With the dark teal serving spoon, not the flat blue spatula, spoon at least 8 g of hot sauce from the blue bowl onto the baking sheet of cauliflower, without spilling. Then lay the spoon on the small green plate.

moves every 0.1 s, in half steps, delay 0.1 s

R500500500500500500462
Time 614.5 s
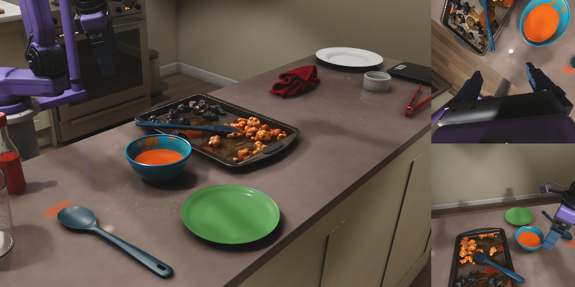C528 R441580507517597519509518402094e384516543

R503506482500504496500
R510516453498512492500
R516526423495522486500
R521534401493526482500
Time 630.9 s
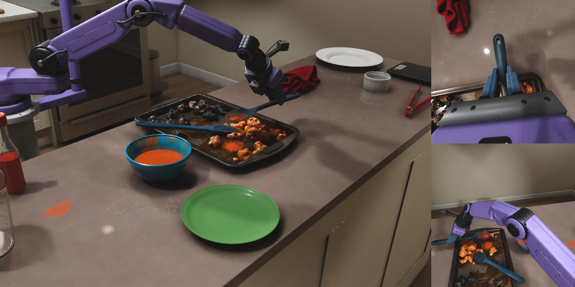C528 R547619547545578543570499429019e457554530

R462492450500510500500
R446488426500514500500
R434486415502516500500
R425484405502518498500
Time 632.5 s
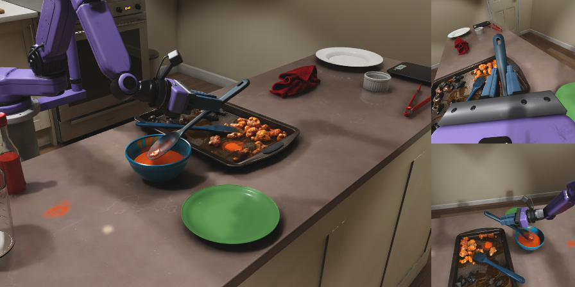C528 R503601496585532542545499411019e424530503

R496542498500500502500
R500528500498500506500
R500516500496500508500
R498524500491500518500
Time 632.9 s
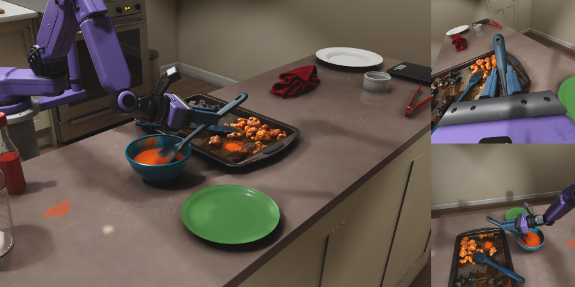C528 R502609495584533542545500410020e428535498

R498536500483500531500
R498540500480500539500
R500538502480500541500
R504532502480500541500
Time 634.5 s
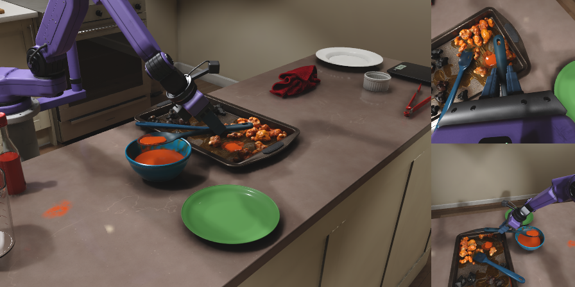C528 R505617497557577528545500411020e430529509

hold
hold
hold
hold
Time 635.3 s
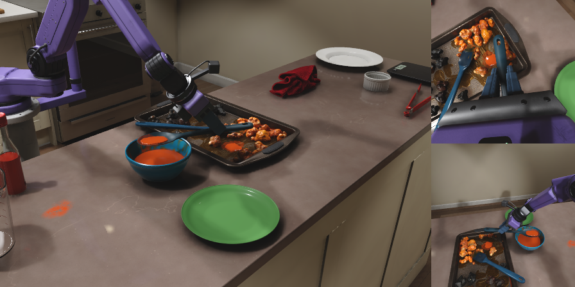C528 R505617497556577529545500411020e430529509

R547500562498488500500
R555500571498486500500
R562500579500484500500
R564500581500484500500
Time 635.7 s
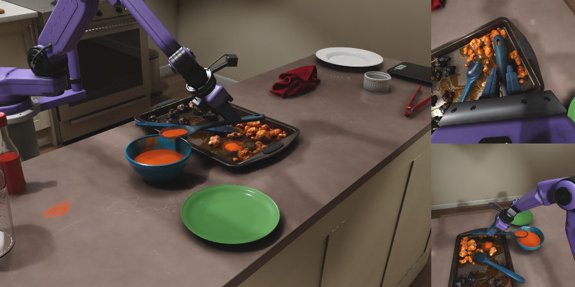C528 R516618511553578533554499416020e435532514

R566500579502486500500
R566498579502486498500
R568498577502488496500
R570494575504490494500
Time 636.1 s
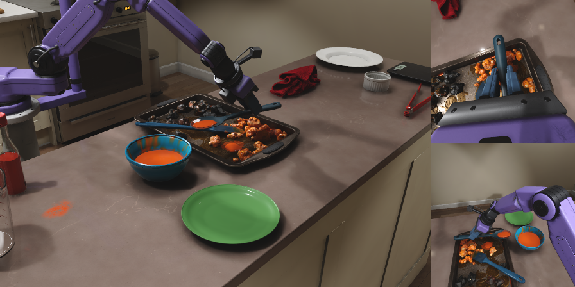C528 R530617529549577540563500422020e445539520

R567478571513490485500
R559462565523490475500
R540448546531492469500
R521440523534496464500
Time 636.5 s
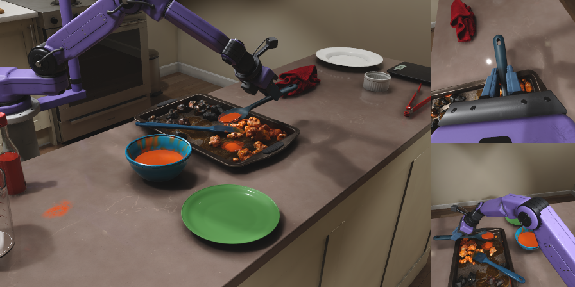C528 R544612545555565553569500428020e452546525

R502440498536498460500e489496484
R487442485536498460500
R477444475538500462500
R468448465536500462500
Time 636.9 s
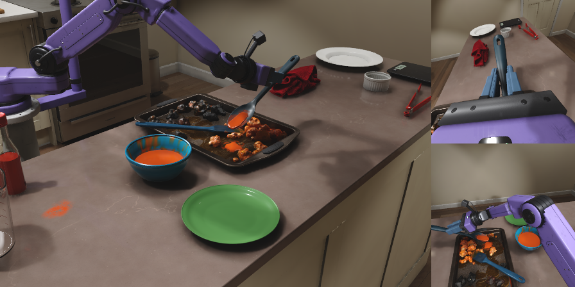C528 R543599544568530567570500429020e451546522

R464452462532500464500
R466456464527500471500
R473466471521500479500
R477474477517500483500
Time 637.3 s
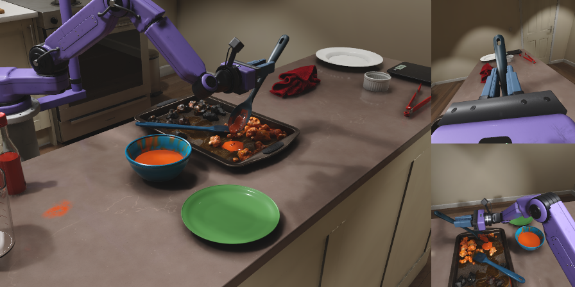C528 R536589536571496570570499429020e449546516

R483482483513500487500
R487490489508500492500
R492494492506498494500
R496496496
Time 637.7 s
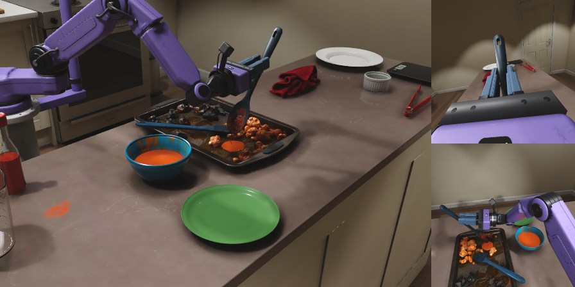C528 R532585533571484569570499428020e448547513

R508504510492500508500
R523514525483500519500
R536528536473500527500
R540538542466500536500
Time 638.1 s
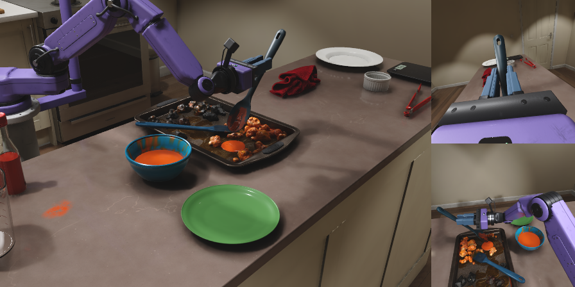C528 R536587536571496570570500429019e448546514

R540548540462500540500
R536556534462500540500
R529564527460500540500
R521570523460500540500
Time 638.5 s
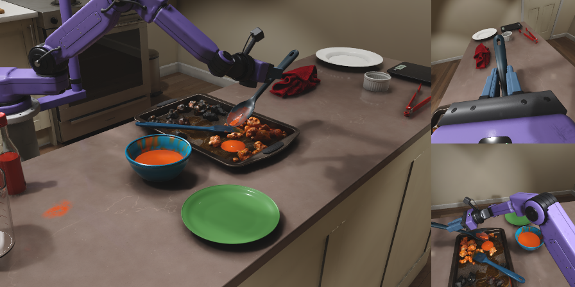C528 R544599544566536566571500430019e449544521

R515572513462502538500
R508570508464502536500
R502560502469500531500
R500548500477500523500
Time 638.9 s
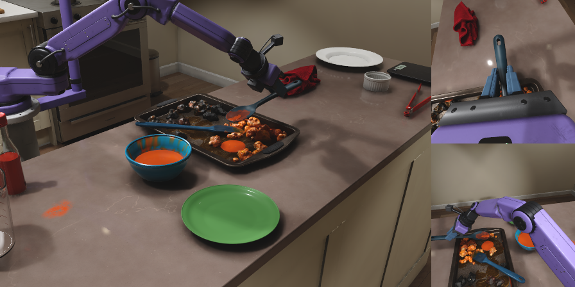C528 R547614547551570550571500429019e455550527

R498526498489500513500
R498508500496500504500
hold
hold
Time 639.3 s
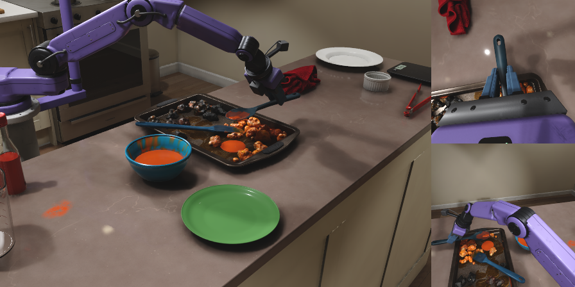C528 R547619547545577544570499429019e457554529

hold
hold
hold
hold
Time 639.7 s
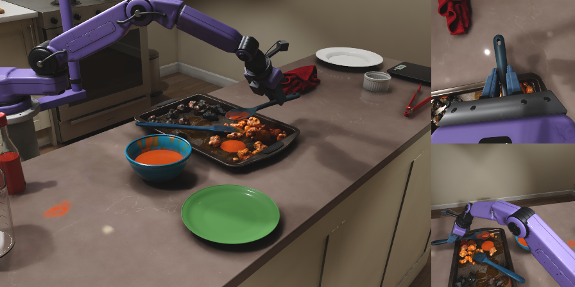C528 R547619547545577544570499429019e457554529

hold
hold
hold
hold
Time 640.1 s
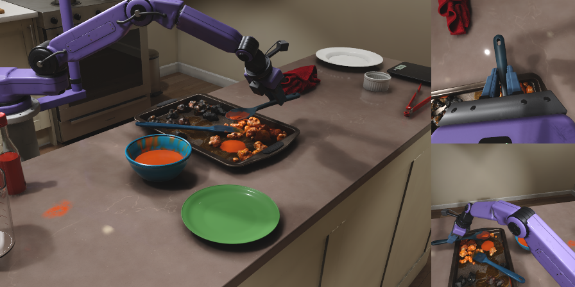C528 R547619547545577544570500429019e457554529

R481498477500504500500
R462492450500510500500
R444486427502514500500
R432486415502516500500
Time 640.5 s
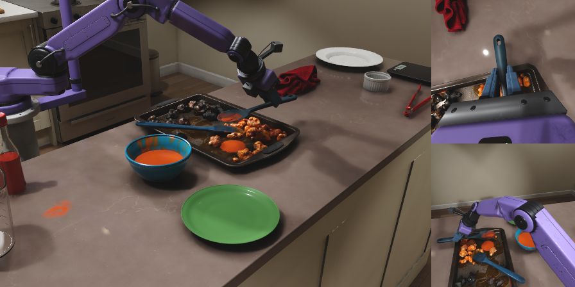C528 R541617540548577542567499426019e454549526

R427486405502518498500
R425484405502518498500
R425480407504518494500e442456469
R426472409508516490500
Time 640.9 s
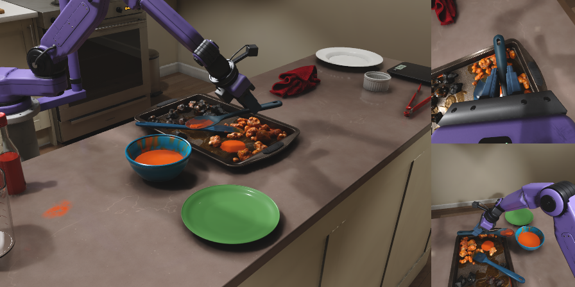C528 R525614519555575537556499417019e442536518

R430456419513514479500
R436438425520512467500
R441426441524508457500
R450426454524506453500
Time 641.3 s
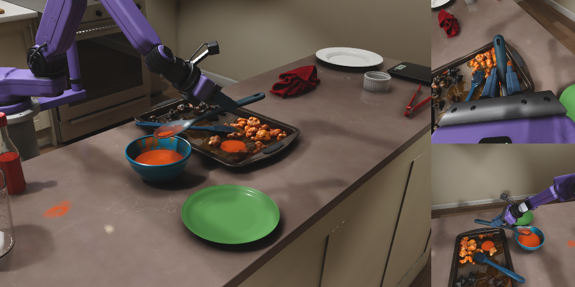C528 R510603501572557538547500412019e428528510

R467468474518502463500
R481518485511500475500
R488542495507500484500
R490546496506500490500
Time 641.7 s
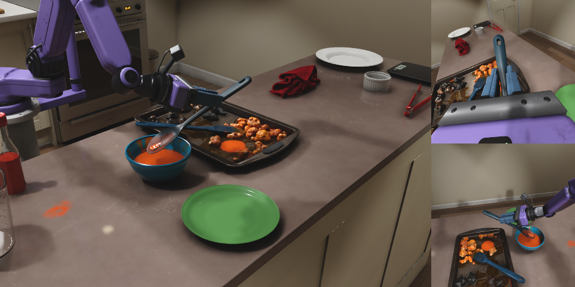C528 R503599496585532542545499411019e423528503

R494546498502500498500
R496544498498500504500
R500528500
R500514500496500506500
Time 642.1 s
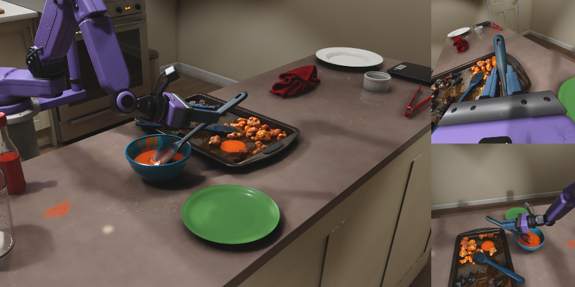C528 R502609495585530542545500411020e428534497

R500524500491500518500
R498538500486500533500
R498540500482500539500
R500536500480500541500
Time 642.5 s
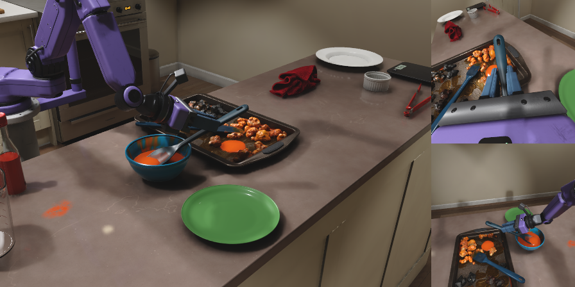C528 R502615495578548539545500411020e428533499

R504532502478500541500
R506526502480500539500
R508510504485500529500
R510496504491500516500
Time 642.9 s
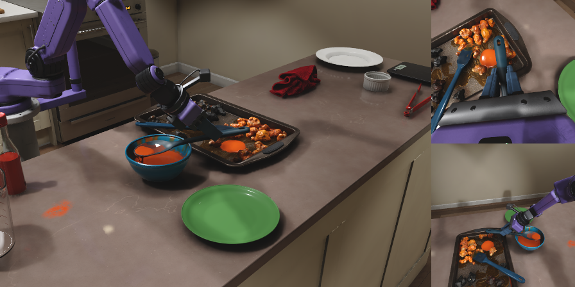C528 R503621496560574530545500411020e430530505

R508488504
R504486504
R502490502502500498500
R502492502
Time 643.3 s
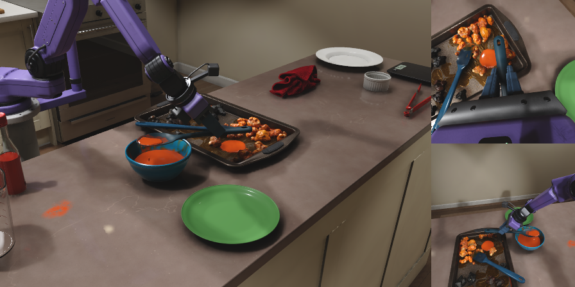C528 R504619497557578528545499411020e430529507

R500492500502500498500
R500494500
hold
hold
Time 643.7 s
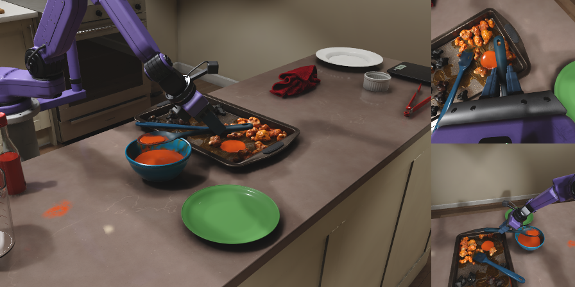C528 R505617497558577529545500411020e429529507

hold
hold
hold
hold
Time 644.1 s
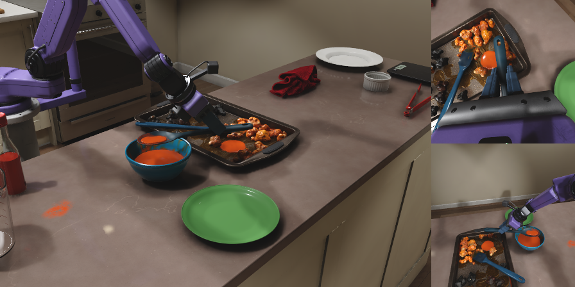C528 R505617497558577529545500411020e429529507

hold
hold
hold
hold
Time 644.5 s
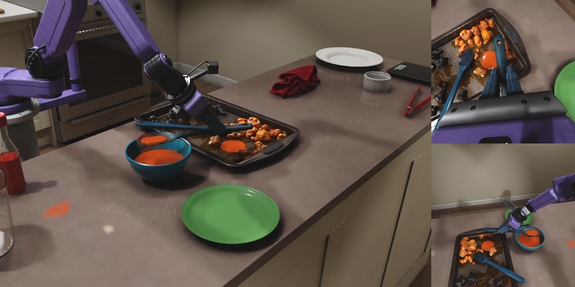C528 R505617497557577529545500411020e429529507

hold
R515498519500496500500
R532500543500492500500
R547500564500488500500
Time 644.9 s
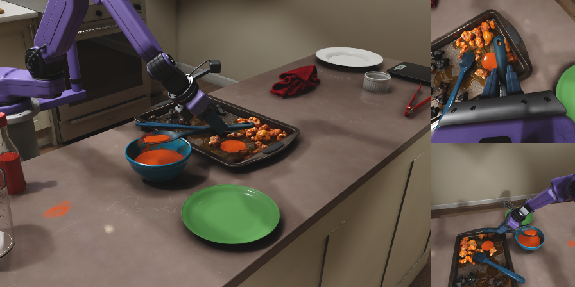C528 R507617500557577530547500412019e430529508

R556500573500486500500
R562500579500484498500
R564500581500484498500
R566500579502486498500
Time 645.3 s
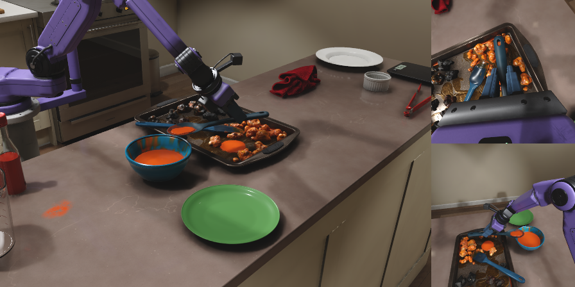C528 R519618516553576536557499418019e437533514

R568498579502488498500
R568496577502488496500
R568494575504488494500
R567480571513490485500
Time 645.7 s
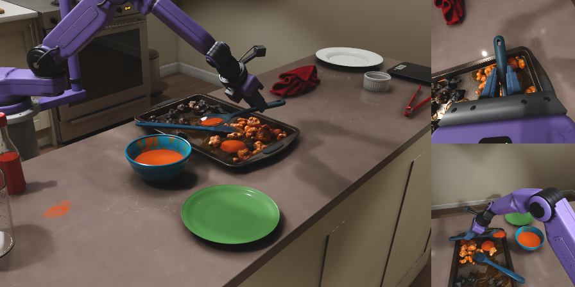C528 R534617533551575543565500424019e447540521

R561462565523492477500
R542448544529494469500
R521440523534494462500
R502438498538496460500e491498482
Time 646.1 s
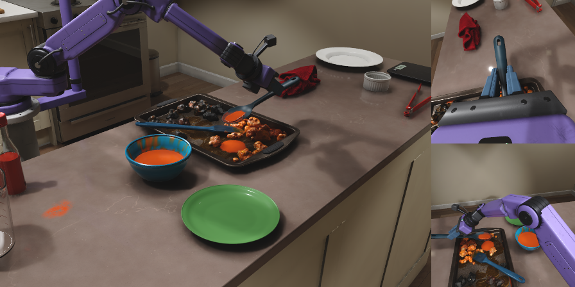C528 R545609546560555558569500428020e452546524

R487440485538498460500
R475446475536500462500
R468450465536500462500
R466452462532500464500
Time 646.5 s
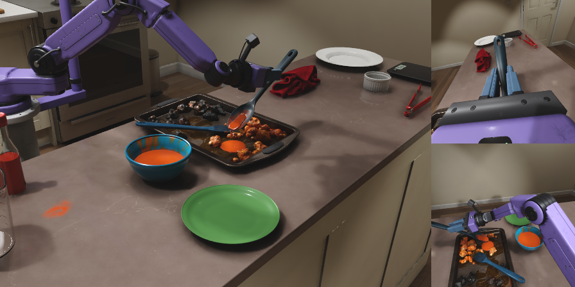C528 R542596542570517569570500429020e450546519

R466456464527500471500
R471464471521500479500
R477476477517500483500
R483484485513500487500
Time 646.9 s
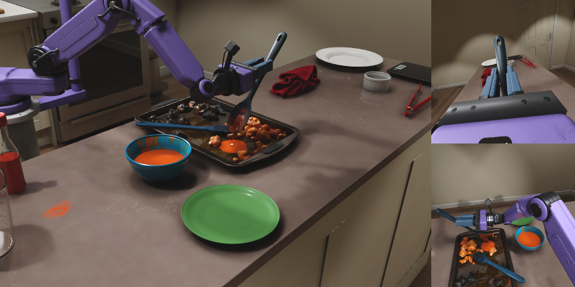C528 R535587535571489570570499428020e449547513

R487488487510500492500
R490492490506498494500
R496496496
R511504512492500508500
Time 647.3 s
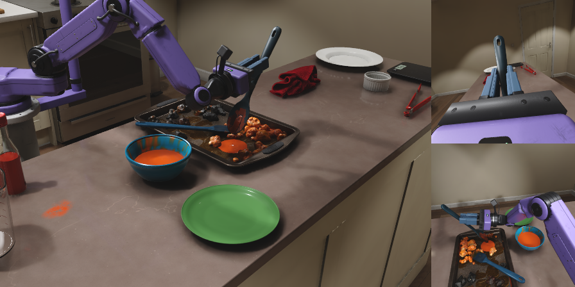C528 R532585532570480569570499429019e449548511

R523514525483500519500
R534528536473500527500
R540538542466500536500
R540548540462500540500
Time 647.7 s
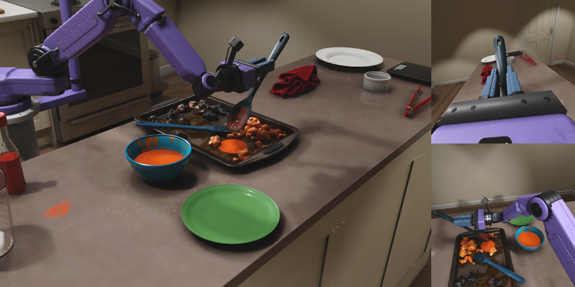C528 R538590538571502571571500429019e449545514

R536558534462500540500
R529564527462500540500
R523568523460500540500
R515572515462500538500
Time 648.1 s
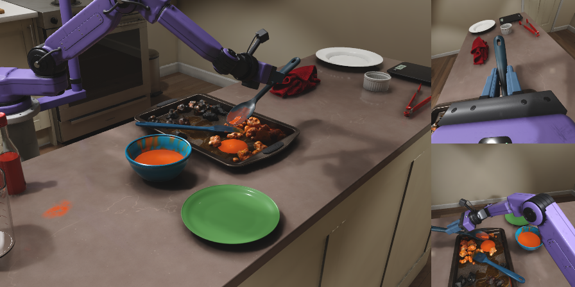C528 R545603545563544564571500429019e451545521

R508570510464502536500
R502560500469502530500
R498546498477500523500
R498528498487500515500
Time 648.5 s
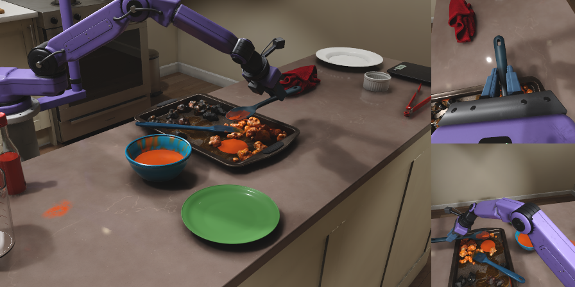C528 R547616547550572549570499429019e456551527

hold
hold
hold
hold
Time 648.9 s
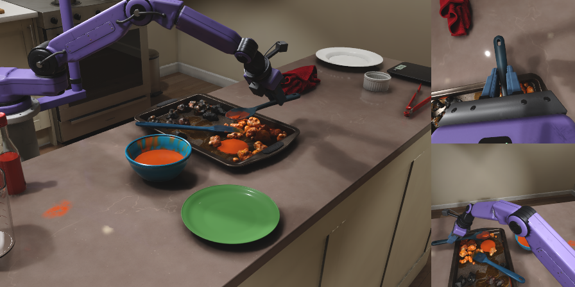C528 R547619547546576546570500429019e457554528

hold
hold
hold
hold
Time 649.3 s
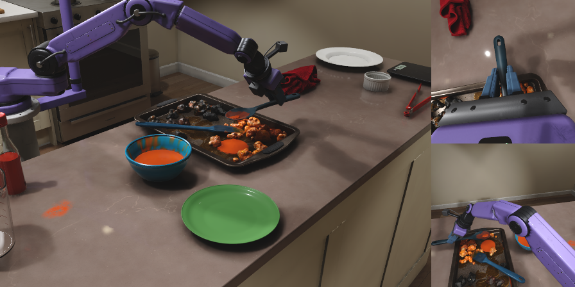C528 R547619547546576546570500429019e457554528

hold
R503498472500506498500
R505496440500512498500
R506496410498518498500
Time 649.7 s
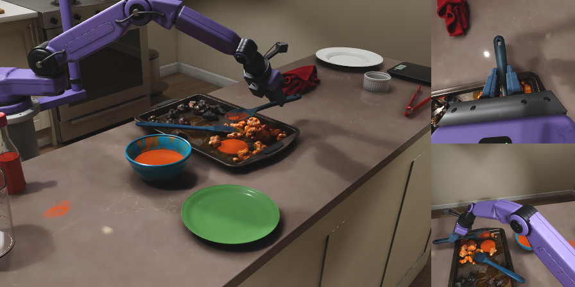C528 R547619543548576544568499427019e457553527

R505496398498522498500
R502496384498524498500
R498496382498522498500
R496496382500522498500
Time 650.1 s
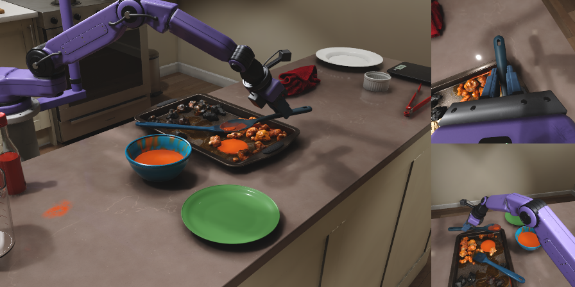C528 R548618520556575535555497417019e455553517

R494498382500522498500
R490500384500520498500
R486502383500518498500
R486500385500518498500
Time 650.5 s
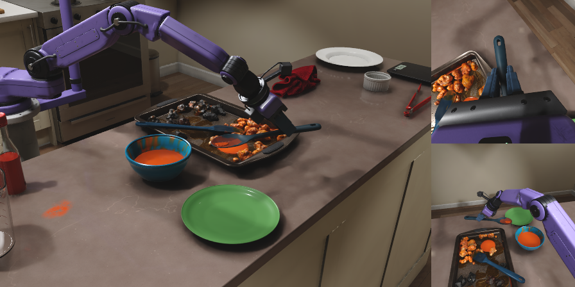C528 R546617493562574525541497409019e452554505

R484502385500518498500
R482508385500518498500
R481514387500518496500
R481524393500518496500
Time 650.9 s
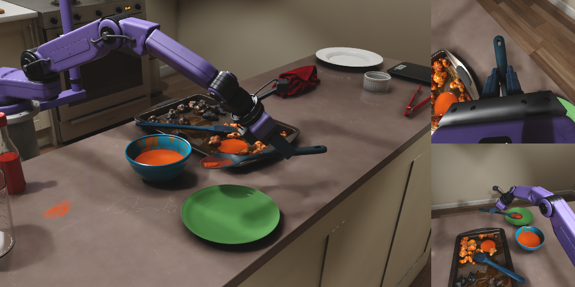C528 R543619468566573517529496404019e450558493

R481532399502516496500
R486540425502512494500
R490542450500508494500
R495534474
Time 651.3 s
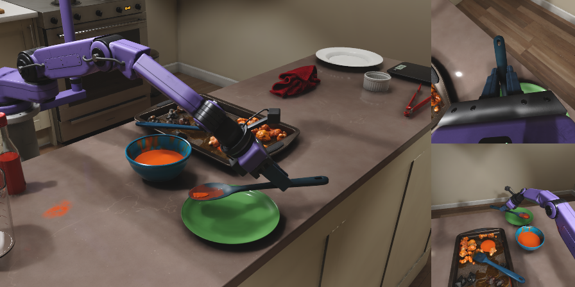C528 R539626449570570511518496402019e447567482

R495526486500502498500
R500520498
R500516500e502516504
hold
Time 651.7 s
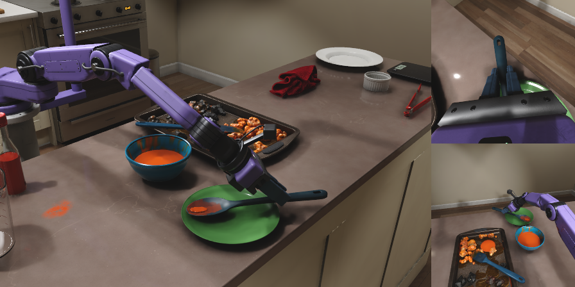C528 R539632446572569509517496402019e447571479

hold
hold
R500500500
hold
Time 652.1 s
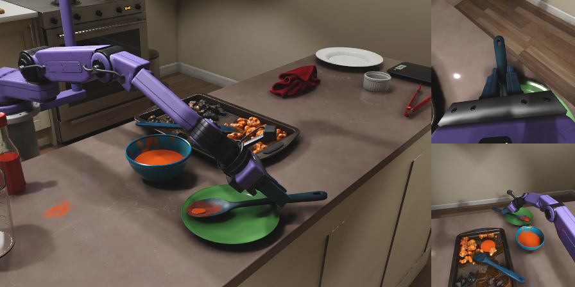C528 R539632446571569509517496402019e447573480

hold
hold
R500500500500500500528
hold
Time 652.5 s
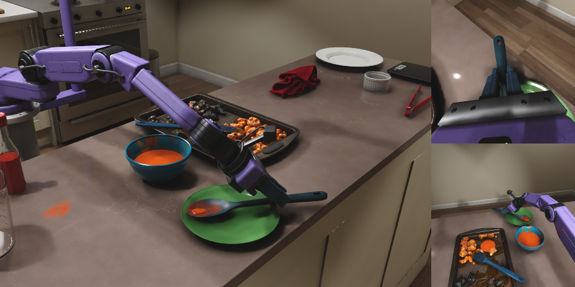C528 R539632446571569509517496402019e447573480

hold
hold
hold
hold
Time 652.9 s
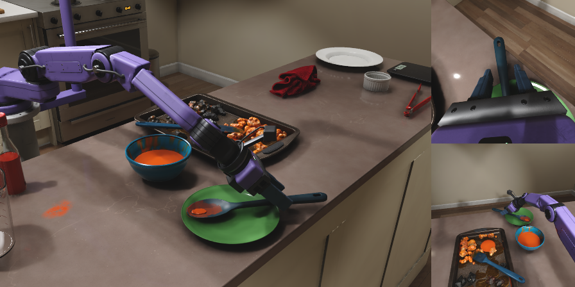C528 R539632446571569509517496402047e447573480

R500498500
R494478502
R486454507500500500540
R473432513500500502540
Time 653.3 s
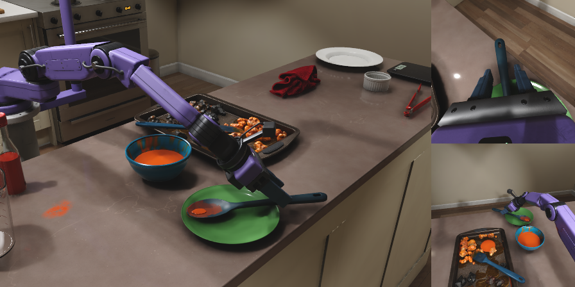C528 R538629446572569509517496402047e447571480

R461420520500500504540
R451416526498500506540
R443418529498500508524
R439422531500500508500
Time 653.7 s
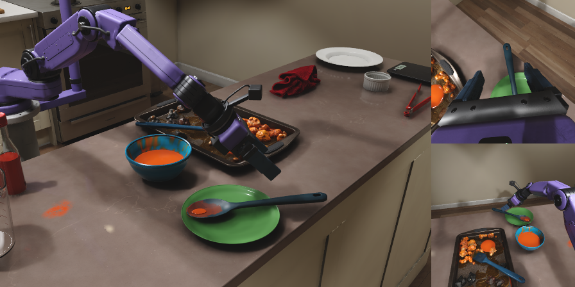C528 R529612451569572508517495402087e441552486

R438430533500500510500
R443444529498500508500
R455458522498498506500
R475476511
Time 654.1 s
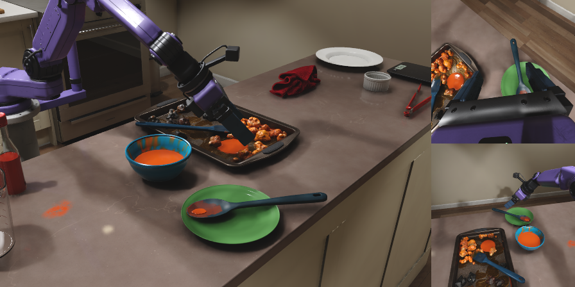C528 R516597457565575508517495402094e431536494

R492492504500500502500
hold
hold
hold
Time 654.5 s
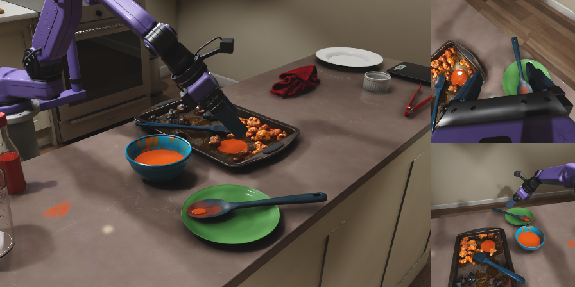C528 R514595458564576508517496402094e428533496

hold
hold
hold
hold
